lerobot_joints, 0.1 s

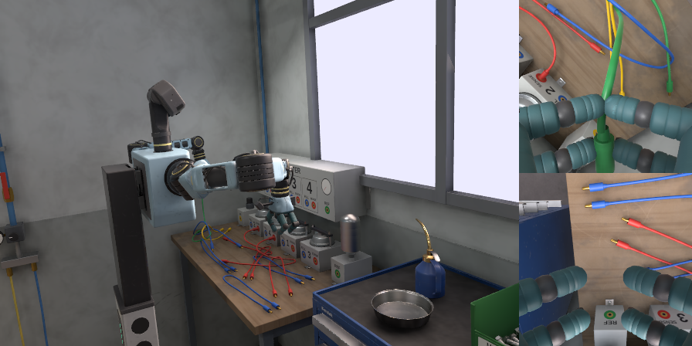R joints 122 73 -125 132 95 -81 -34, 358 -256 241, -1 0 -100, 0 100 0, 23, tips 19 -20 109, 19 20 109, -19 20 109, -19 -20 109. L joints 65 103 -63 94 106 -86 -52, 368 540 286, 12 -17 -98, -71 68 -20, 0, tips 19 6 107, 19 -7 107, -19 -12 106, -19 11 106. Torso joints 827. Base. Camera -238 -1372 674, 42 89 -17, 90 -44 -7
{"right_j1.pos": 122.3, "right_j2.pos": 72.6, "right_j3.pos": -124.9, "right_j4.pos": 131.9, "right_j5.pos": 94.8, "right_j6.pos": -81.3, "right_j7.pos": -34.0, "right_grip.pos": 21, "right_thumb_x.pos": 18.6, "right_thumb_y.pos": -19.9, "right_thumb_z.pos": 109.5, "right_index_x.pos": 18.6, "right_index_y.pos": 19.6, "right_index_z.pos": 109.2, "right_middle_x.pos": -18.6, "right_middle_y.pos": 19.6, "right_middle_z.pos": 109.2, "right_ring_x.pos": -18.6, "right_ring_y.pos": -19.6, "right_ring_z.pos": 109.2, "left_j1.pos": 64.5, "left_j2.pos": 102.7, "left_j3.pos": -63.2, "left_j4.pos": 93.6, "left_j5.pos": 106.4, "left_j6.pos": -86.2, "left_j7.pos": -52.0, "left_grip.pos": 0, "left_thumb_x.pos": 18.7, "left_thumb_y.pos": 6.1, "left_thumb_z.pos": 107.0, "left_index_x.pos": 18.6, "left_index_y.pos": -7.3, "left_index_z.pos": 107.4, "left_middle_x.pos": -18.6, "left_middle_y.pos": -12.2, "left_middle_z.pos": 106.1, "left_ring_x.pos": -18.6, "left_ring_y.pos": 11.3, "left_ring_z.pos": 106.1, "t1.pos": 826.7, "forward.pos": 0.0, "left.pos": 0.0, "turn_left.pos": 0.0}

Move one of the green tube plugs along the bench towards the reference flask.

{"right_j1.pos": 122.3, "right_j2.pos": 72.7, "right_j3.pos": -124.9, "right_j4.pos": 132.0, "right_j5.pos": 94.8, "right_j6.pos": -81.3, "right_j7.pos": -34.0, "right_grip.pos": 21, "right_thumb_x.pos": 18.6, "right_thumb_y.pos": -20.1, "right_thumb_z.pos": 109.5, "right_index_x.pos": 18.6, "right_index_y.pos": 19.9, "right_index_z.pos": 109.4, "right_middle_x.pos": -18.6, "right_middle_y.pos": 19.9, "right_middle_z.pos": 109.4, "right_ring_x.pos": -18.6, "right_ring_y.pos": -19.9, "right_ring_z.pos": 109.4, "left_j1.pos": 70.3, "left_j2.pos": 102.0, "left_j3.pos": -53.9, "left_j4.pos": 93.8, "left_j5.pos": 111.6, "left_j6.pos": -98.1, "left_j7.pos": -62.9, "left_grip.pos": 0, "left_thumb_x.pos": 18.7, "left_thumb_y.pos": -10.0, "left_thumb_z.pos": 91.0, "left_index_x.pos": 18.6, "left_index_y.pos": 14.8, "left_index_z.pos": 82.0, "left_middle_x.pos": -18.6, "left_middle_y.pos": 10.1, "left_middle_z.pos": 82.9, "left_ring_x.pos": -18.6, "left_ring_y.pos": -10.2, "left_ring_z.pos": 83.1, "t1.pos": 826.7, "forward.pos": 0.1, "left.pos": 0.1, "turn_left.pos": 0.0}
